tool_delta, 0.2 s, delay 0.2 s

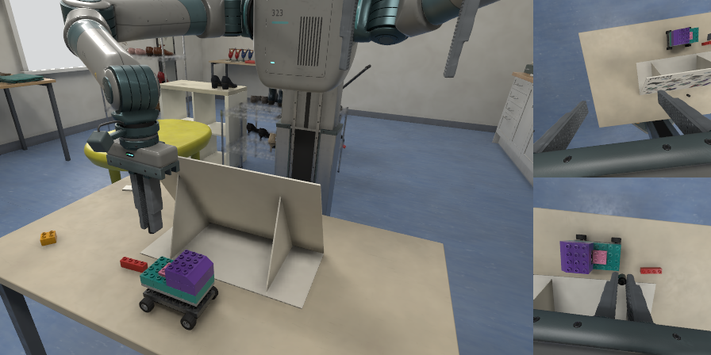R -216 346 520, -1 100 0, -90 -1 44, 15. L 182 34 465, 0 100 0, -92 0 39, 128. Base. Camera 1249, 1 42 91, 100 -3 0

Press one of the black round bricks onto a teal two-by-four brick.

R498486514501500493485 L500501500 B500500500
